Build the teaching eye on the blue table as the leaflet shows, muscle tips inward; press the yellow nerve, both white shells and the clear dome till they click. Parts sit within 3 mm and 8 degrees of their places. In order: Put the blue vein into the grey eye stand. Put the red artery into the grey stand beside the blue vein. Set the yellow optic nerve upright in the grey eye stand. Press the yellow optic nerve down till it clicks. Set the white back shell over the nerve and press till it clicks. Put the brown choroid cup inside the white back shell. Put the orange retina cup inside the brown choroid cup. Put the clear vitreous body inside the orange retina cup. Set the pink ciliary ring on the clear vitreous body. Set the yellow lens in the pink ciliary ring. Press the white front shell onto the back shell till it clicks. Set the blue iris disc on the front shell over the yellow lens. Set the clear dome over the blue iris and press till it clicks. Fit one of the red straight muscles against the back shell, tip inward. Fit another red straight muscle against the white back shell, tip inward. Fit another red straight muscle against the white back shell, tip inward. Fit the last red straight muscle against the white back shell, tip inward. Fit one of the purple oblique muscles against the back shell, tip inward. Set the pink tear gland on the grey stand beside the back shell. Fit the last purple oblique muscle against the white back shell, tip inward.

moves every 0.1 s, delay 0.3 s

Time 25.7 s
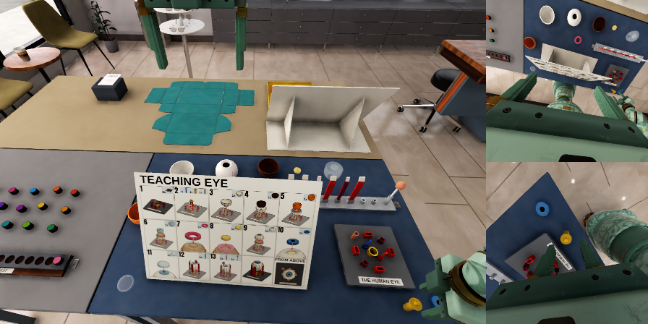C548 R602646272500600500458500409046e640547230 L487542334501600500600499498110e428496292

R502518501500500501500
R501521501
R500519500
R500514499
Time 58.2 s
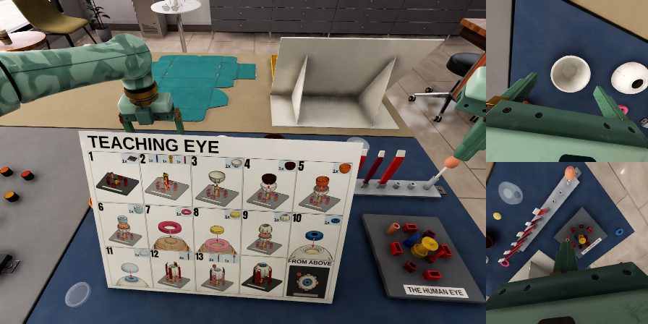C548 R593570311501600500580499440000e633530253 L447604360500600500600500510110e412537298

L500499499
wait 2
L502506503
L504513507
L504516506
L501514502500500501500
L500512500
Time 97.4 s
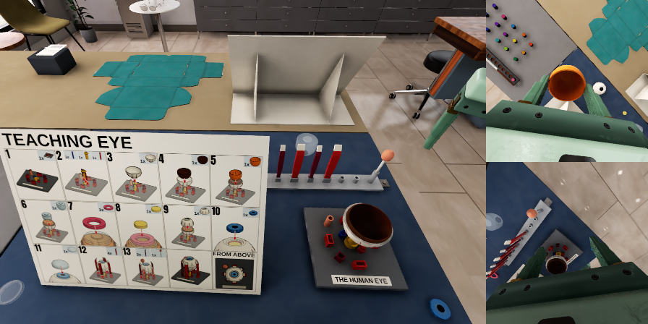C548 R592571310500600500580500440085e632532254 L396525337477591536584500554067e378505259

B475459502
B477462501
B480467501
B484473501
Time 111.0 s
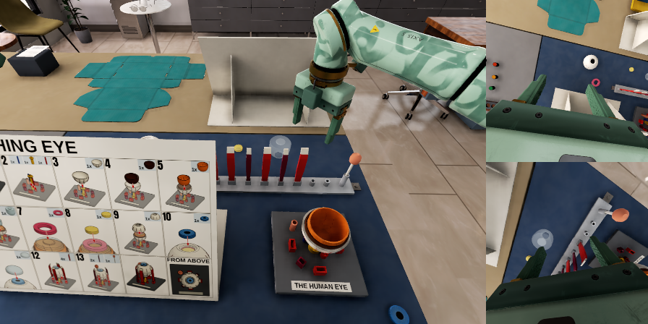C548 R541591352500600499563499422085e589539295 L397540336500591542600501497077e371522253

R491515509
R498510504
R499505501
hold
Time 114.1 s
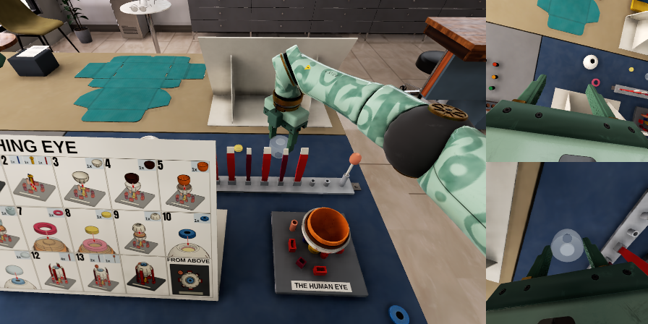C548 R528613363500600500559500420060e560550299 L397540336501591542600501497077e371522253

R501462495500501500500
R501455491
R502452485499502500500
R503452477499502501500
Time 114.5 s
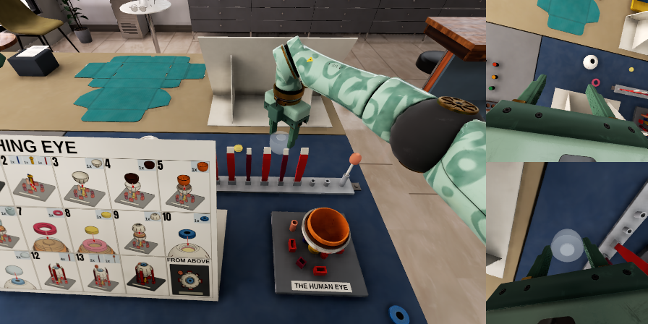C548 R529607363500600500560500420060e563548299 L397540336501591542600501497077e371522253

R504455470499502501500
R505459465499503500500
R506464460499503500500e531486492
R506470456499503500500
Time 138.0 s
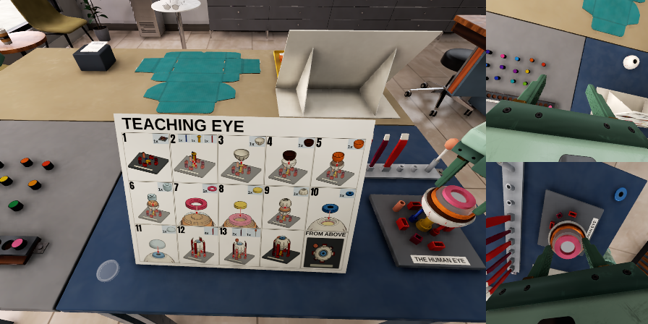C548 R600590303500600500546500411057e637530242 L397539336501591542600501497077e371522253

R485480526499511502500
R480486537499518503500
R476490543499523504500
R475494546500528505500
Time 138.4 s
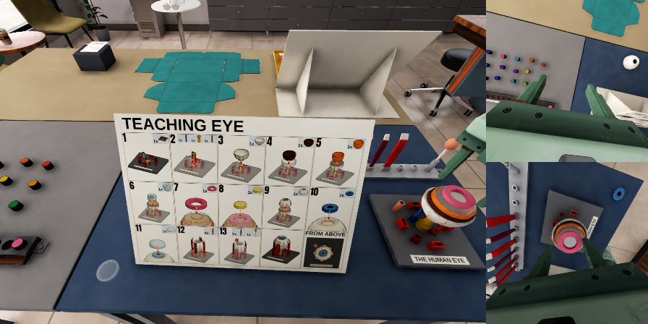C548 R599585306499600500544500410057e636528244 L397539336501590543600501497077e370522253

R474497547501531505500
R474501547502534506500
R474503547502536507500
R475505548503537507500
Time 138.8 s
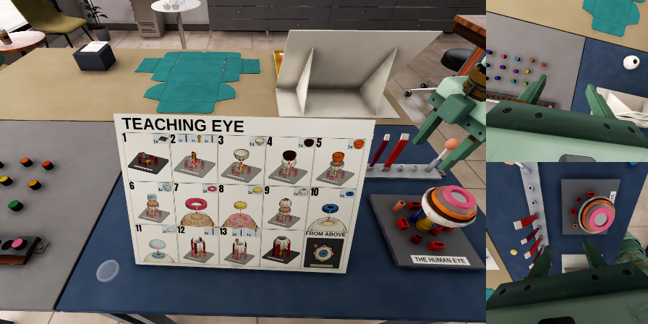C548 R590580323494600499513499401057e628523261 L397539336500591542600501497077e371522253

R476507548505537506500e475508527
R476510548506537505500e474510525
R477513548506537505500e471511525
R478517546507536505500e470514525
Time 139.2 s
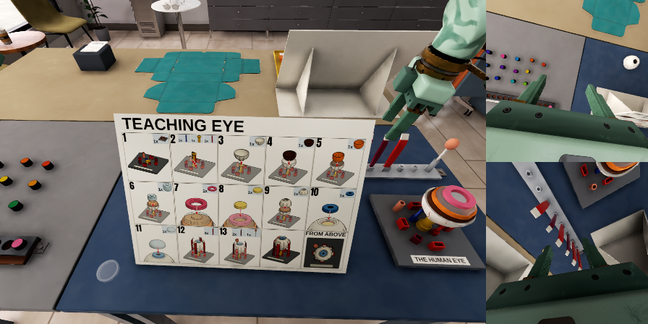C548 R579581344486599505462499408057e617525275 L397539336500591542600501497077e371522253

R480520545507535504500e468517522
R482525542507532503500
R483531538507528501500
R487536530506523500500
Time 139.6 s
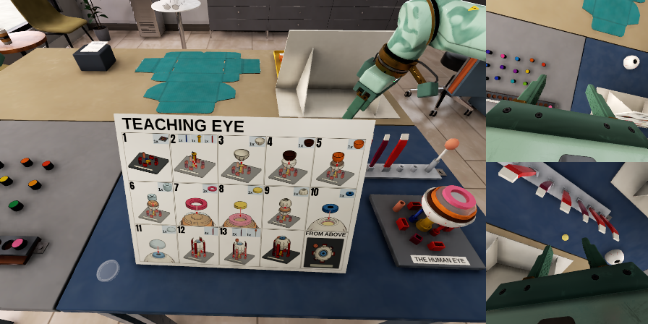C548 R569587364485597519420499440057e604529287 L397540336501591542600501497077e371522253

R492539521505519500500
R497533512504512500500
R500524505
R501514501
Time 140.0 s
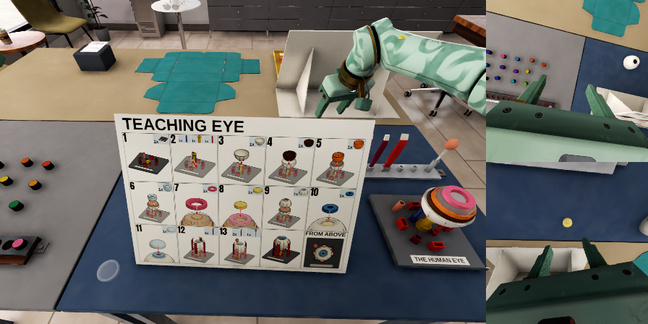C548 R561600380493595530402500478057e588539295 L397540336501591542600501497077e371522253

R501508500
R500503500
R500501499500500500500
hold
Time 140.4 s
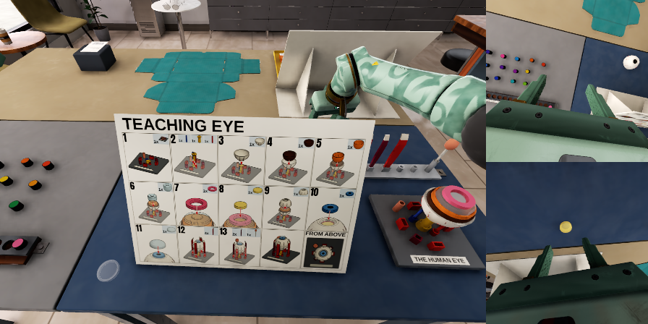C548 R560612383496594534401500489057e583546297 L397540336501591542600501497077e371522253

hold
R499510497500500500489
R499520494
R499521495
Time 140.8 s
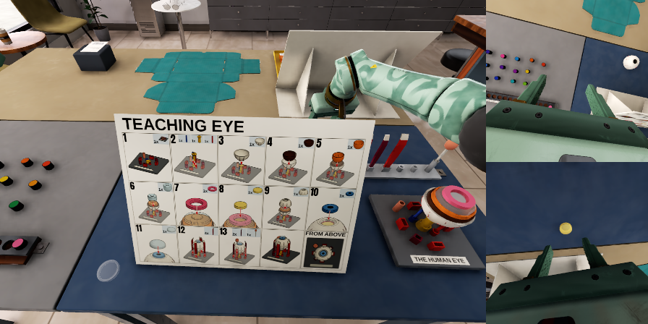C548 R560613383496594534401500489057e583546297 L397540336501591542600501497077e371522253

R500514498
R500508499
R500504500
hold
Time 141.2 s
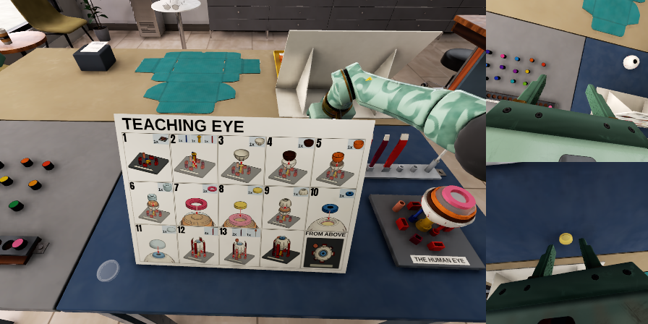C548 R560620381496594534401500489046e583550296 L397540336501591542600501497077e370522253

hold
hold
R500499499501500500474
hold
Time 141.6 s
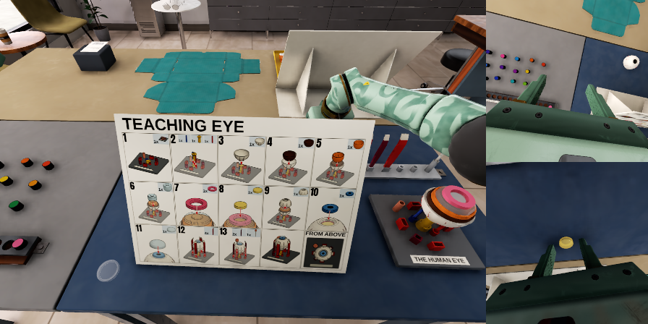C548 R560622382496594534401500489046e582551296 L397540336501591542600501497077e371522253

hold
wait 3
R500494499
R500485499
R501472498500502500500
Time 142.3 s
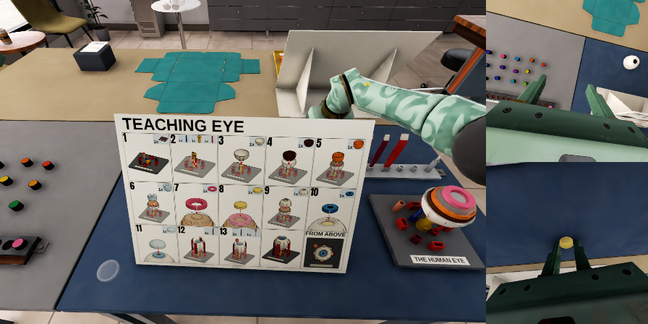C548 R560622381496594534401500489024e583551296 L397540336501591542600501497077e371522253

R503461495500506501500
R506455490500511501500
R511453482500516500500
R515455474499520500500
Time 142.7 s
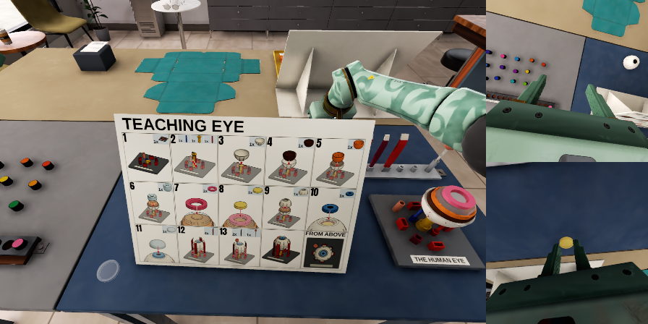C548 R560615381497594535401500490024e585547296 L397540336501591542600501497077e371522253

R519460467499523501500
R522467462500526501500
R524473458500527500500
R525478454499528500500
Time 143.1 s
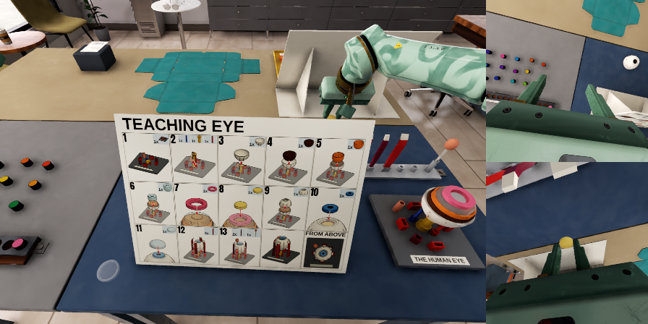C548 R564596374504594535401500511024e596534292 L397540336501591542600501497077e371522253

R526483452499529500500
R527487451499529500500
R527491450499529500500
R527494449499528500500
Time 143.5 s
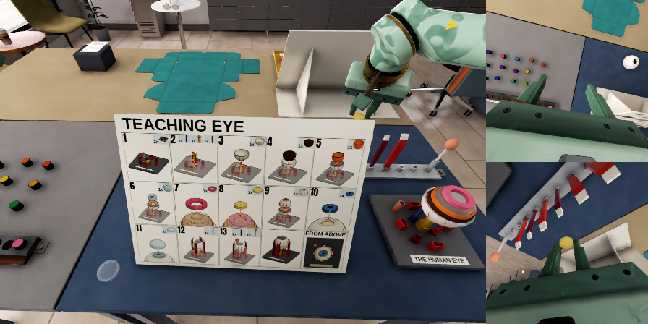C548 R574584357516594531412499548024e608524283 L397540336501591542600500497077e371522253

R527497448499527500500
R527499448500525500500
R527502449499523500500
R525505451499520500500
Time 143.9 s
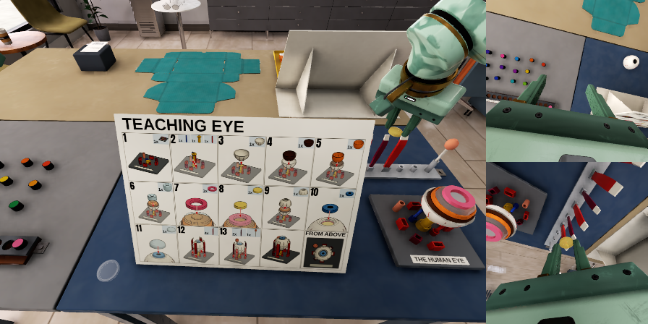C548 R587579333528594520443499582024e622521268 L397540336501591542600500497077e371522253

R523507453499516500500
R519509463499511500500
R512511478
R505510489
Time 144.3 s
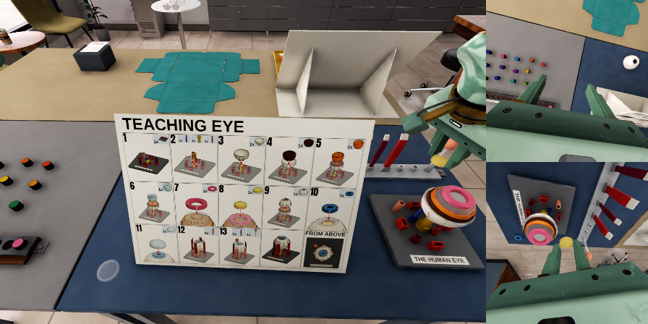C548 R596580315533594512468499595024e629523258 L397540336501591542600500497077e371522253

R502507495
hold
hold
hold
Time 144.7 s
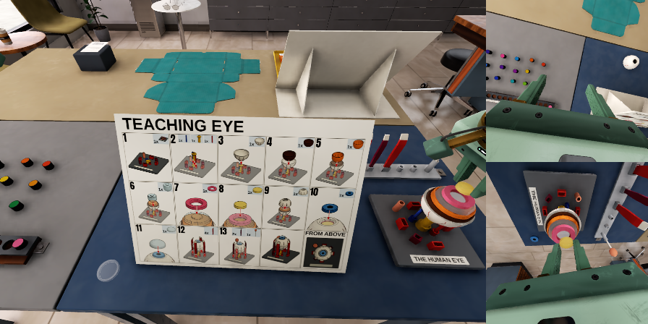C548 R602584304534594508478500598024e634527249 L397540336501591542600501497077e370522253

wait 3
R500501499
R499503499
R499504499
R499504499
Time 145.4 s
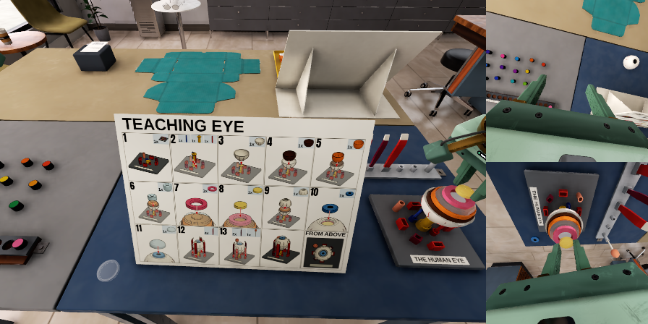C548 R602585304534594508478500597024e635527249 L397540336501591542600501497077e371522253

R499505499
R500506499
R500506500
R500500500
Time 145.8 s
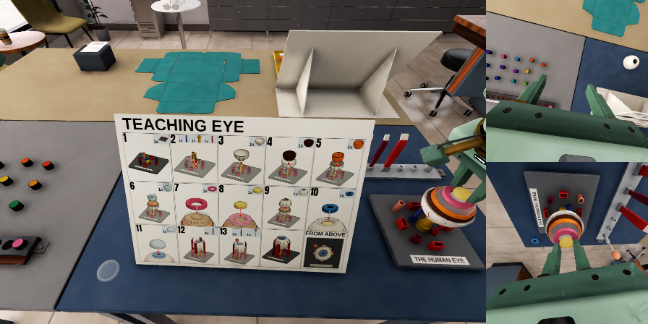C548 R602586303534594508478500598024e635528249 L397540336501591542600501497077e371522253

hold
hold
hold
hold
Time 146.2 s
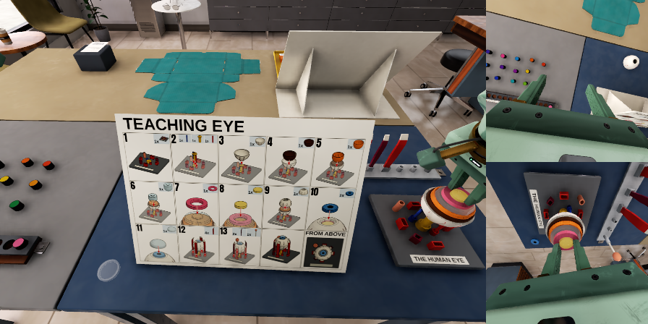C548 R601588304534594507478500598025e635528250 L397540336501590543600501497077e371522253

hold
R500499500500500500540
R500500500500500500540
R500500500500500500540
R500499499500500500540
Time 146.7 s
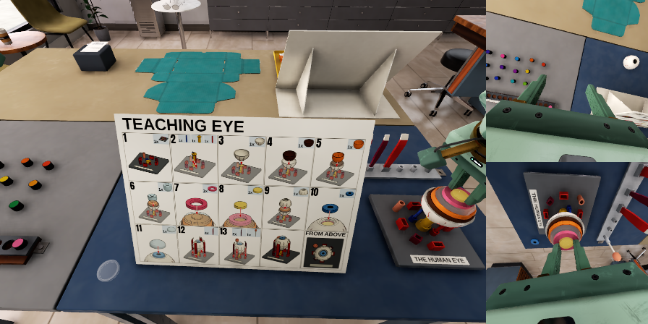C548 R601588303534594507478500598025e635528250 L397540336501591542600501497077e371522253

R500499499501500500540
R500499499501500500529
hold
R500500500
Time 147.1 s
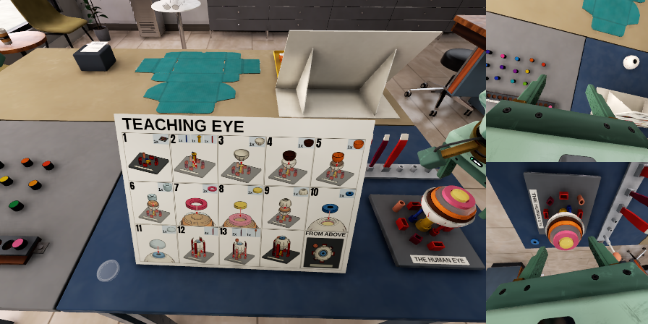C548 R601588303534594507478500598095e635528250 L397540336501591542600501497077e371522253

R501500500
R502493504
R503485510500499500500
R499483523499488502500
R492485534498475504500
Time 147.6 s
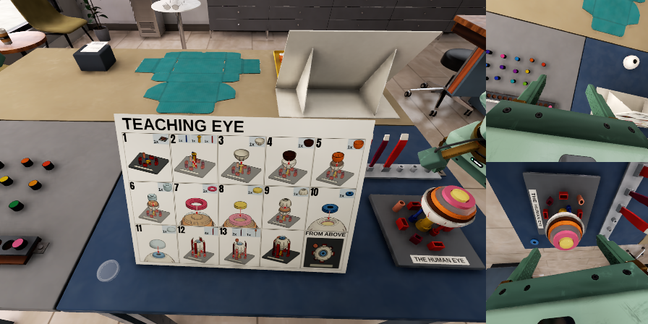C548 R602588303534594508478500597108e635529249 L397540336501591542600501497077e371522253

R485488538497466504500
R479491534497462504500
R476494530496461504500
R476496527496461504500
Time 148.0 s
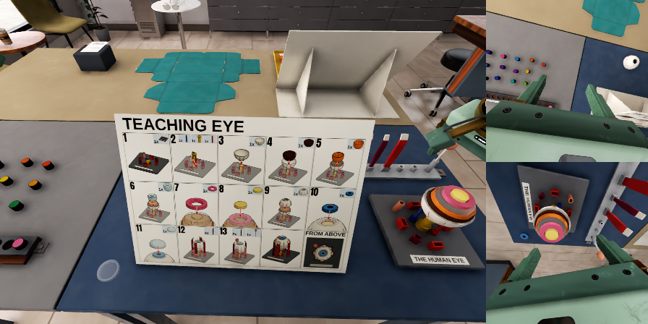C548 R601582313529595512461500592108e633526252 L397540336501591543600501497077e371522253

R476497524495461504500
R476499521494460503500e488495516
R477499519495461502500e486494518
R478499517495461501500e484494519
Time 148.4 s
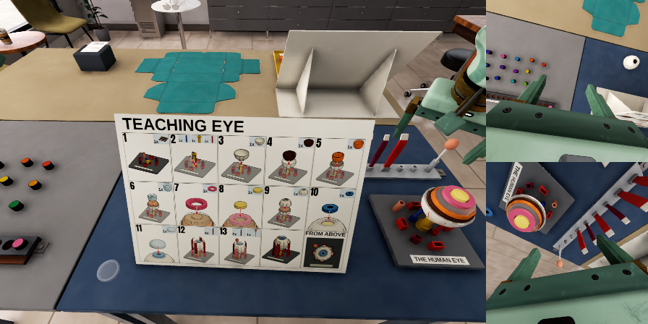C548 R591579326514597519418501557108e629524260 L397540336501591542600501497077e371522253

R478500516494461500500
R479500515494461499500
R480500515494462498500
R480500514495462497500
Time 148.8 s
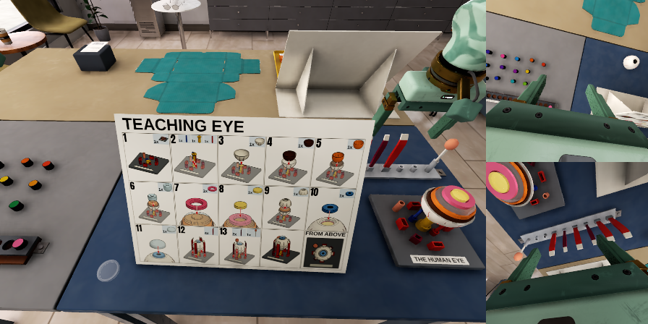C548 R581578335500599515400500502108e623522268 L397540336501591542600501497077e371522253

R480500514495461496500
R481500513496461495500
R481501513496461495500
R481501514497461495500
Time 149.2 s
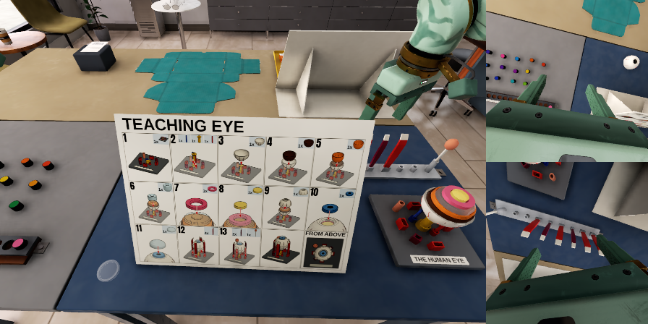C548 R572579342497600505415500447108e613519278 L397540336500591542600501497077e371522253

R480502514498461494500
R480502514498461494500
R480502514499461494500
R480502514500461493500
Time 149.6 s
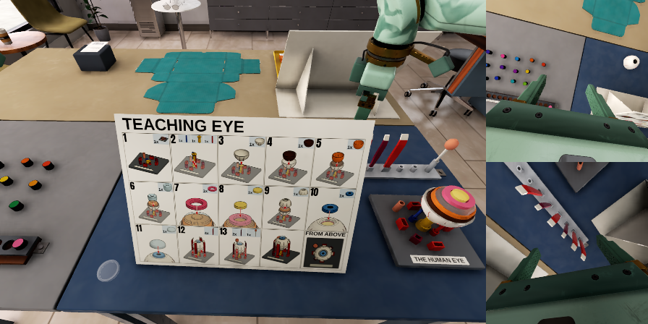C548 R564580348502600499458500409108e600517286 L397540336500591542600501497077e371522253

R479503514501461493500
R478504515502461494500
R477504515503462495500
R475505515503461495500
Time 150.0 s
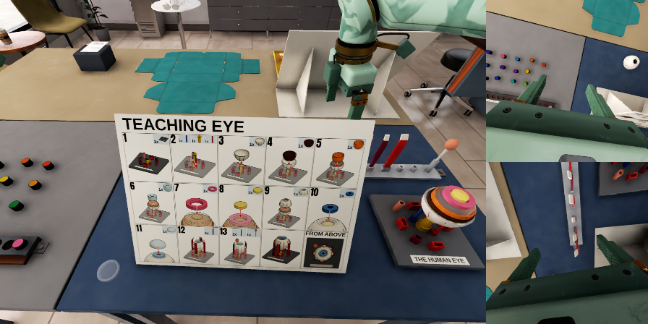C548 R556581354511599501515499401108e587517292 L397540336501591542600501497077e371522253

R473507515504461495500
R471508514505461495500
R469510513505462496500
R467513511505462498500
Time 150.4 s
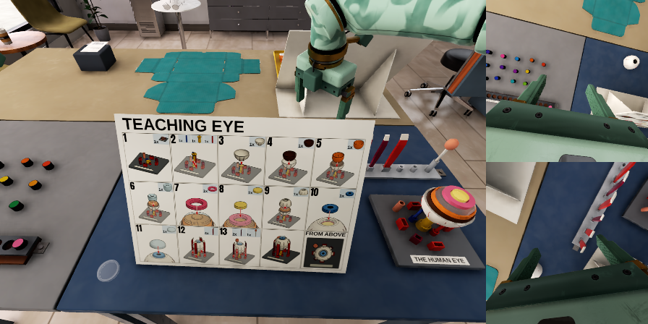C548 R545583360515598513566500425108e578518295 L397540336501591542600501497077e371522253

R465518507505463499500
R465522502505465499500
R471522496504475500500
R481518492502488500500
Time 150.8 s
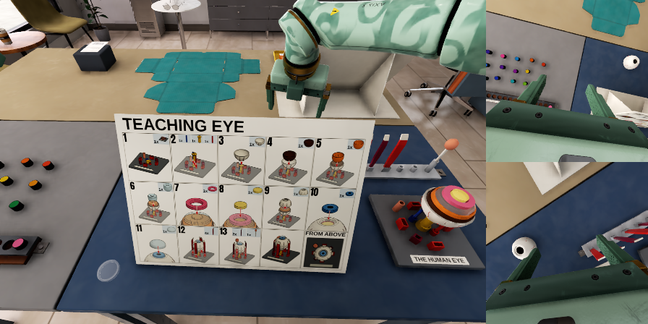C548 R532588366508596527596500474108e574522297 L397540336501591542600501497077e371522253

R491511493501496500500
hold
hold
hold
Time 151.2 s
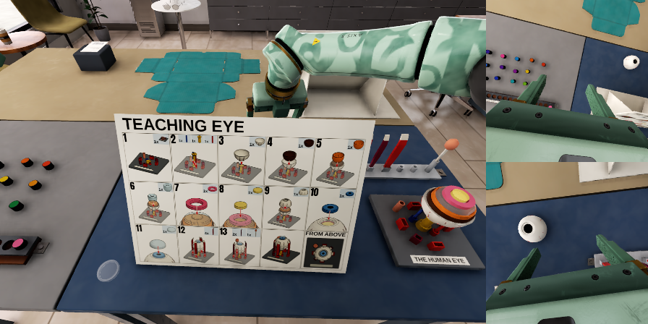C548 R520597365497594534599499510108e572527298 L397540336501591542600501497077e371522253

hold
hold
B501502500
B504508500
B509517500
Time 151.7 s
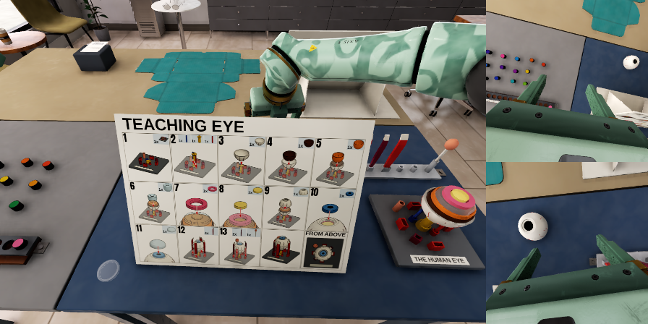C548 R519598365497594534599500511108e572527298 L397540336501591542600501497077e371522253

B513526500
B517533500
B519537500
B519538500
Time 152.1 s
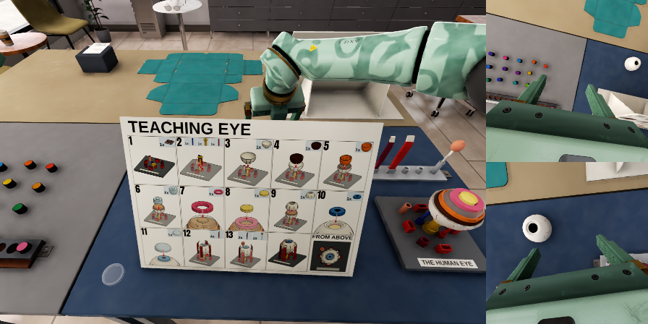C548 R519598365496594534599500511108e573528298 L397539336500590543600501497077e371522252

B517534500
R500499499 B514528500
B510519500
B505509500
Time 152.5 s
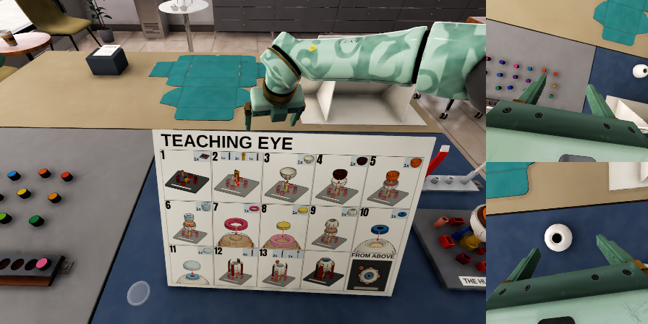C548 R520598365497594534599500511108e574527297 L397540336501591542600501497077e373522252

R502499499500500501500
hold
hold
hold
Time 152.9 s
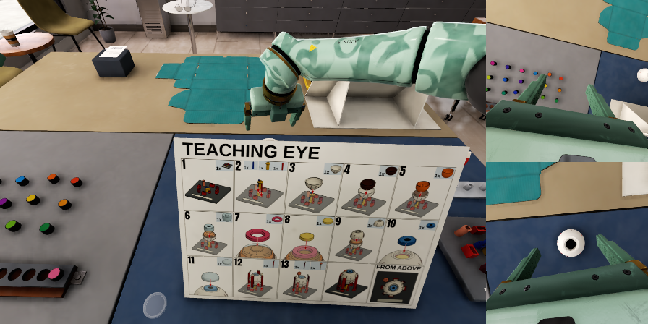C548 R520598365497594534599499511108e573527298 L397540336501591542600500497077e371522253

hold
Re496492499
Re491483498
R500498500e488479497
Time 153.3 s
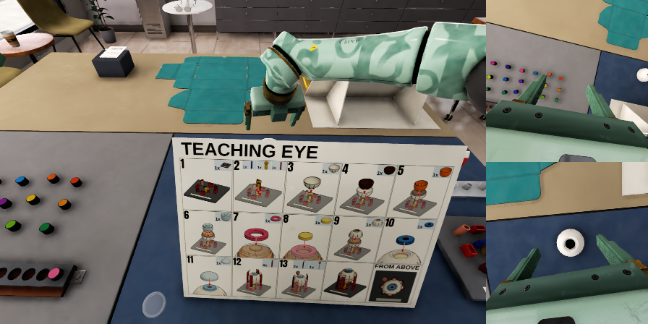C548 R520598365496594534599500511108e573528298 L397540336501591542600501497077e371522253

R500498500e486479496
Re486480495
Re483481495
R500499499e486485495
